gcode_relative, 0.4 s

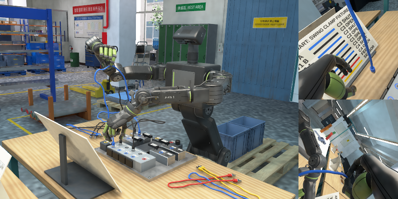R 615 2 476, 32 56 -76, -3 81 59, 0, tips 18 36 107, 19 52 109, 7 45 63, -10 43 56, -22 42 51. L 641 73 179, -9 -19 -98, -91 42 0, 34, tips 15 -22 124, 24 -72 125, 6 -72 125, -10 -40 66, -21 -39 60. Base. Camera 1321 975 612, -68 -70 -23, -72 69 3

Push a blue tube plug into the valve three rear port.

T2 G91 G1 X0.0 Y0.0 Z0.0 A0.0 B0.0 C0.0 S34.1
